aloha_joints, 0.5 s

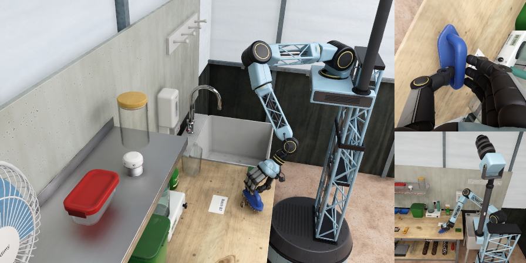R joints -32 80 42 112 -141 63 136, 387 596 88, 50 35 -79, 65 45 61, 19, tips 0 -22 175, 30 20 178, 0 20 178, -30 20 178. Torso joints 863. Camera 338 2002 1238, 20 -83 -51, -97 -25 2
[-0.557, 1.400, 0.726, 1.955, -2.461, 1.095, 2.368, 0.12, 0.000, -0.022, 0.175, 0.030, 0.020, 0.178, 0.000, 0.020, 0.178, -0.030, 0.020, 0.178, 0.863]

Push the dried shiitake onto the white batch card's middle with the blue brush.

[-0.552, 1.407, 0.731, 1.874, -2.404, 1.077, 2.348, 0.02, 0.000, -0.007, 0.170, 0.030, 0.011, 0.175, 0.000, 0.011, 0.175, -0.030, 0.010, 0.175, 0.863]
